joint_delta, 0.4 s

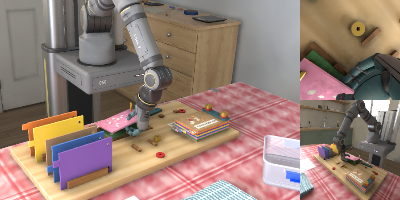R joints 16 49 13 98 -23 60 13, 364 -51 62, -87 -7 -49, 49 -13 -86, 19, tips 12 24 104, 18 57 105, 2 54 105. Torso joints 564. Base. Camera 1249 -648 600, -73 56 -39, 59 81 4

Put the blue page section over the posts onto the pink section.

R604340527734480138450498t500501500i500497500m501501500 B500500500
